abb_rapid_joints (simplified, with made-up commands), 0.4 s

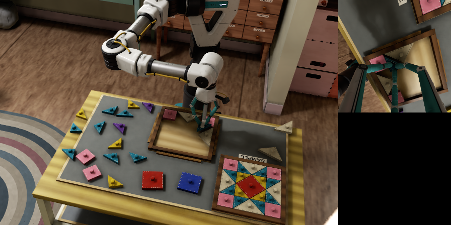R joints 86 41 -79 103 -96 96 -47, 501 -106 874, 0 0 -100, 31 -95 0, 9, tips 0 -14 198, 6 4 198, -9 6 198. Torso joints 289. Base. Camera 1578 -434 1992, -71 13 -69, 13 99 5
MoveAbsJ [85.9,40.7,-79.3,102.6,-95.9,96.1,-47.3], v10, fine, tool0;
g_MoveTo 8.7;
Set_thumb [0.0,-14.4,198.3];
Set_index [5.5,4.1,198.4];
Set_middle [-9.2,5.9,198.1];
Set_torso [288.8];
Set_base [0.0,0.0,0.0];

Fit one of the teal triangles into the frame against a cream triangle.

MoveAbsJ [84.8,39.9,-80.0,101.5,-96.5,95.1,-50.8], v40, fine, tool0;
g_MoveTo 0.0;
Set_thumb [0.0,-5.4,196.3];
Set_index [-0.5,-4.9,194.5];
Set_middle [-3.2,1.4,195.9];
Set_base [0.0,0.3,0.0];
